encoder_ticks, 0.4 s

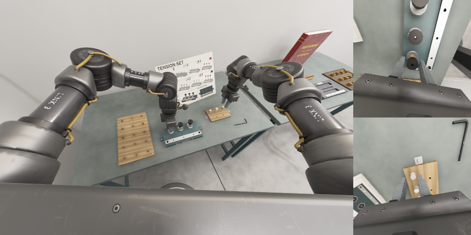R joints 86 13 -124 36 -65 25 10, 677 -308 57, 0 0 -100, -94 -33 0, 29. L joints 90 5 -109 96 -71 -2 103, 474 48 78, 0 0 -100, -98 -21 0, 37. Torso joints 816. Base. Camera 123 2 652, 59 2 -81, 3 -100 0
3032,2198,636,2456,1310,2337,2162,29,3073,2110,804,3144,1241,2023,3217,37,816,0,0,2048

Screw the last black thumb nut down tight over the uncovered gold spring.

3037,2201,640,2465,1306,2332,2164,29,3076,2111,809,3150,1235,2024,3506,37,813,0,0,2048
